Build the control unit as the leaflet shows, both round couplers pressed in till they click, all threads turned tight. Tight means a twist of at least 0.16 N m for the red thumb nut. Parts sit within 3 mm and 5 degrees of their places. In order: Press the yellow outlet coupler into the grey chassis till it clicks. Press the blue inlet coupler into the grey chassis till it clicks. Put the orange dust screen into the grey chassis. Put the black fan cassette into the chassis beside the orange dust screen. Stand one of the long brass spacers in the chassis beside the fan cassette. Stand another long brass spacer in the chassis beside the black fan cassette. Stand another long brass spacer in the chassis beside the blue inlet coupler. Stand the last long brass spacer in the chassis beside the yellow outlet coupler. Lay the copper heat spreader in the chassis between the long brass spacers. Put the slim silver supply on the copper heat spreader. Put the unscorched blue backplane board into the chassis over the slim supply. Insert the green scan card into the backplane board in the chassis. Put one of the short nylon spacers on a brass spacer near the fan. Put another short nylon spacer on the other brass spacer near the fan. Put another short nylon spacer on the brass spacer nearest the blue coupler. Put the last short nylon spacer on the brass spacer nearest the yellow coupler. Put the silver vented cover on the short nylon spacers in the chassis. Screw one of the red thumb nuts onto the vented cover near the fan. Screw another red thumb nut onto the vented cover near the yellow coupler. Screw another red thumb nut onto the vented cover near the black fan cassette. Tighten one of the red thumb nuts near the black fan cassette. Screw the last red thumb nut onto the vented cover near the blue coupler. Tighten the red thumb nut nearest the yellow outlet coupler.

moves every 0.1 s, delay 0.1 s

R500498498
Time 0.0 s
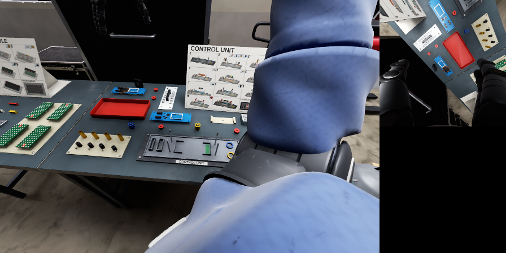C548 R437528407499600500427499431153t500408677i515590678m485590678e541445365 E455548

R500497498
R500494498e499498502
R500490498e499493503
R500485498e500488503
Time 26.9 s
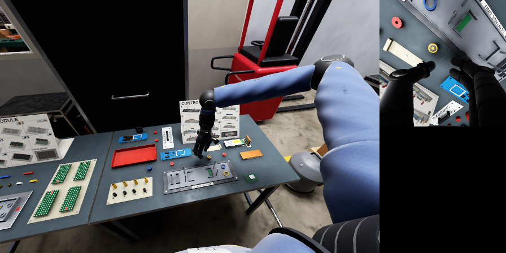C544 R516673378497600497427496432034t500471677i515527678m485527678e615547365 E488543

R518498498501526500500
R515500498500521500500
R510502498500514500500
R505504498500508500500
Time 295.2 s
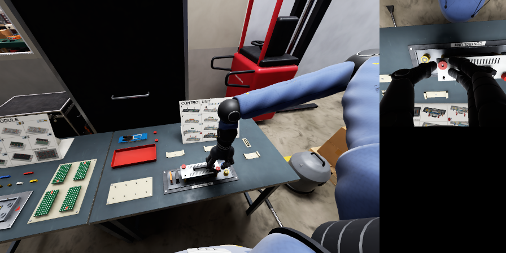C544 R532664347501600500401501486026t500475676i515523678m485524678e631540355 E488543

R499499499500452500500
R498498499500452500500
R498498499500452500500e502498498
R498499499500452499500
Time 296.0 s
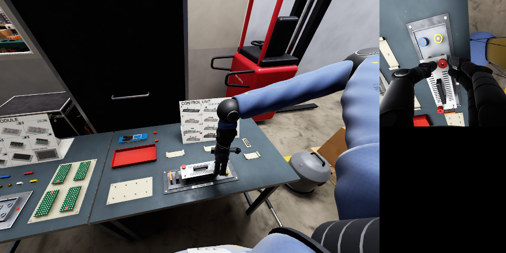C544 R531664347501600500498500400026t500475676i515523678m485524678e630539355 E488543

R498499498500449500500e502501498
R498499498500450500500
R498498498500450500500
R499498498500450500500e502500497
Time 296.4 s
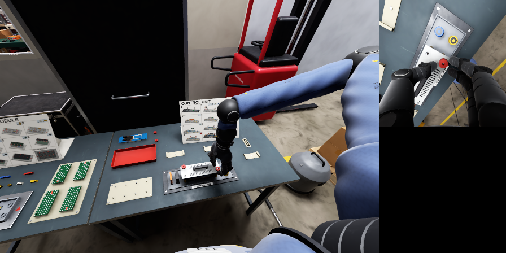C544 R531664347500600501566500425026t500475676i515523678m485524678e629538356 E488543

R499499498500450500500
R499499498500450500500e501497498
R499499498499450499500
R499499498500449499500
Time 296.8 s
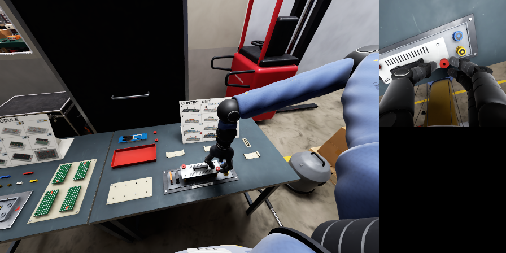C544 R531664347500600501600500497026t500475676i515523678m485524678e628537356 E488543

R499501498500451500500
R500502498500451500500t500502500i500497500m500497500e504502497
R500503498499452500500t500505500i500495500m500495500
R499503498499452500500i500495500m500495500e503501498
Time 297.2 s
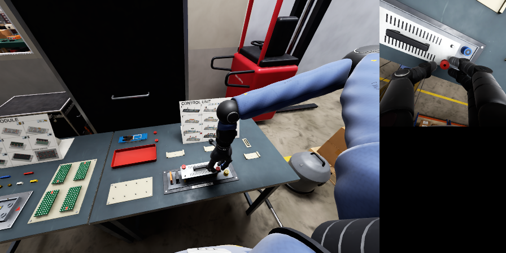C544 R531665347501600501583499556025t500476676i515523678m485523678e628537356 E488543

R499502498500452500500t500505500i500495500m500494500
R500501498500453500500t500505500i500495500m500498500
R500500498500468500500t500505500i500495500m500500499e504501497
R498499498500502500500t500502500i500500499
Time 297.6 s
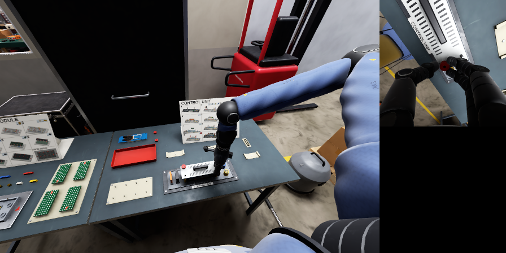C544 R531666346501600500528500596014t500482676i515518679m485518679e628537356 E488543

R497499499500532500500t500503498i500496498m500495498
R498499499500545500500t500508496i500492497m500489497e503502498
R499499499500548500500t500512494i500489496m500485495
R498499499501549500500t500512495m500487496
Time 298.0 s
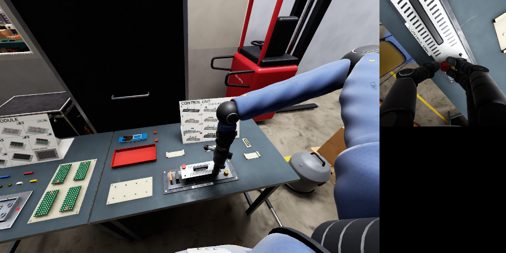C544 R531666347501600500553500585011t500484676i515516678m485519678e628538356 E488543

R499498498501550500500i500491497e505504497
R499498498501551500500
R499498498500550500500e505502497
R499498498500550500500
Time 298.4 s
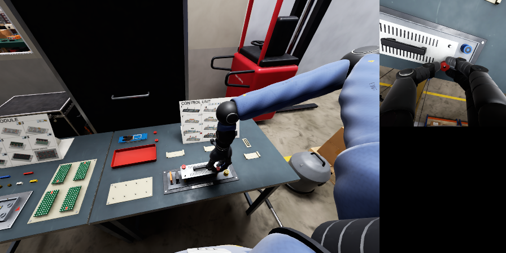C544 R531666347501600501598499519010t500484676i515515678m485517678e628539356 E488543

R499498498500550500500e505502497
R499498498500551500500
R499498497501551500500e505503497
R499498497501550500500
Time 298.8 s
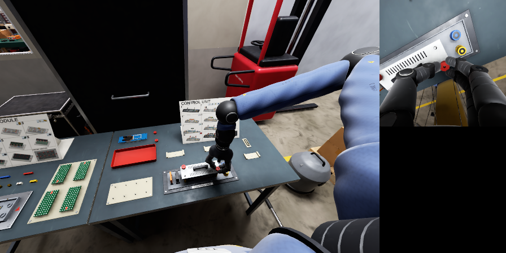C544 R531666348501600500590499457010t500484676i515515678m485517678e628539356 E488543

R499498497500550500500e507504496
R499498497500551501500e507502495
R499498496500551501500
R499498496500551500500
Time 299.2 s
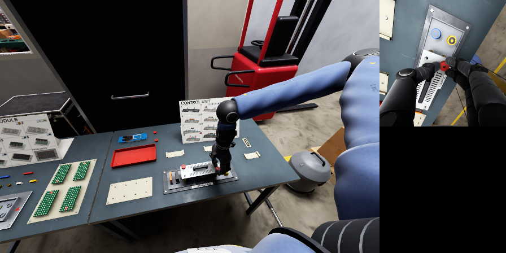C544 R531666348500600500539500408010t500483676i515515678m485516678e629540355 E488543

R498498497500551500500e505503497
R498498497500551500500i500493497m500491497
R498498497500549500500e504502497
R498498497500548500500
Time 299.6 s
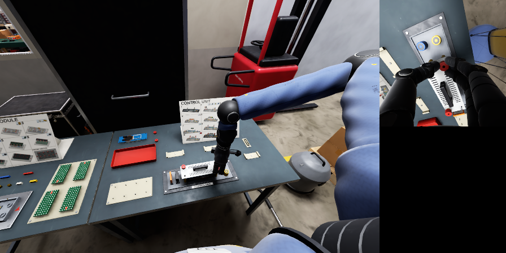C544 R532666348500600500466500406010t500482676i515514678m485516678e630541355 E488543

R498498497501548500500e505503497
R498498497501549500500
R498498497500549500500e505501497
R498498497500548501500
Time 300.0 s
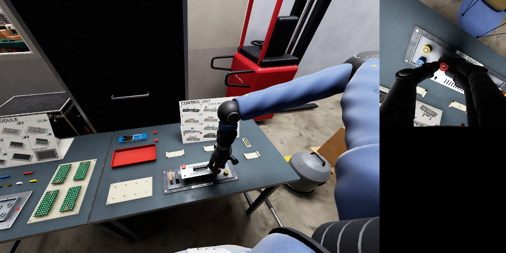C544 R532666347501600501413501450010t500482676i515513677m485516678e630541355 E488543

R498498497501548500500
R498498497501549500500e505504497
R497498497500549500500
R498498497500548501500e505500496
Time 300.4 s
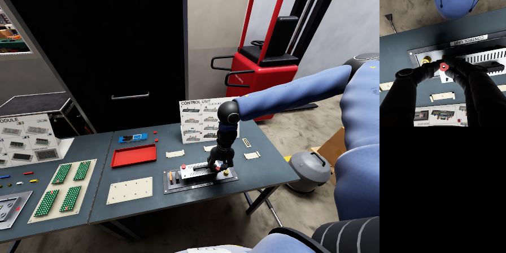C544 R532666347501600501404501527010t500482676i515513677m485516678e631542354 E488543

R498498497500548501500
R497498497500548500500
R497498498500547500500e502504498
R497498498501544500500
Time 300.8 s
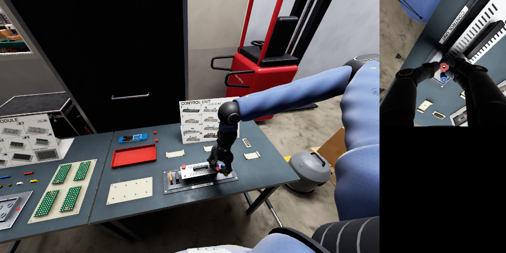C544 R532667346500600500437500577010t500483676i515514677m485516678e631543354 E488543

R498498498501530500500
hold
hold
hold
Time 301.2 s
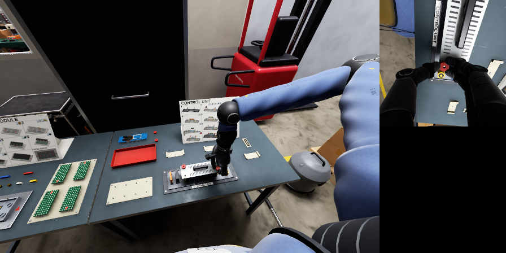C544 R532666346501600501475500597010t500483676i515514678m485517678e631544355 E488543

Rt500507497i500496499m500494498
Rt500501500i500499500m500499500
R499497499500491500500t500499500i500501500m500501500
R499496499500474500500t500497500i500502500m500502500e506498496
R499494499499460500500t500496499i500503499m500504499e506495496
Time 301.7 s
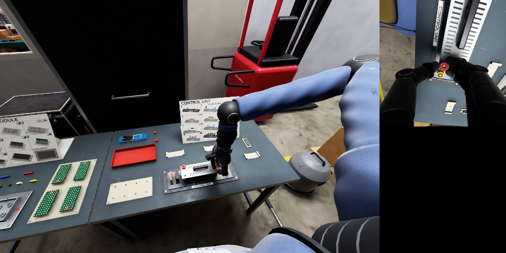C544 R532666346500600501466500594013t500481677i515516678m485518679e631544355 E488543

R499494499499453500500t500494500i500507500m500506500e503494497
R500494499500451500500m500505499e504495496
R500496500500451500500m500502500
R500498500500451500500
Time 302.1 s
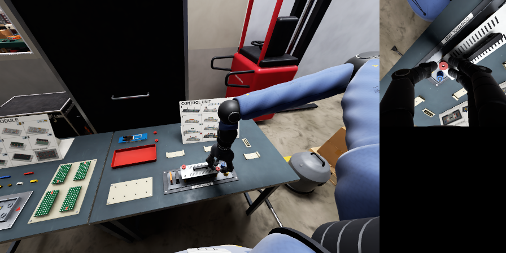C544 R532664347500600500414500551025t500476676i515522678m485524678e631541354 E488543

R499499500500451499500e503500499
R499499499500451499500
R499498500500452500500e503498497
R499498499500452500500
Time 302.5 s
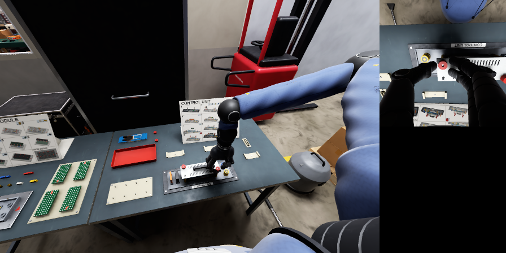C544 R532664347500600500401501483026t500475676i515523678m485524678e631541354 E488543

R499498499500452500500
R498499499500452500500e503500498
R498499500500452500500
R498499500500451499500e501498500
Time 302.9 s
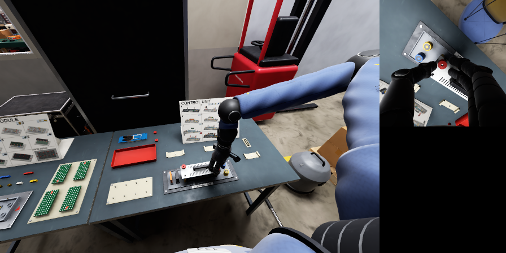C544 R531664347500600500435500424026t500475676i515523678m485524678e631540354 E488543

R499499499500451499500
R498499499500450500500e502500498
R498499498500449500500
R499499498500450500500e502498498
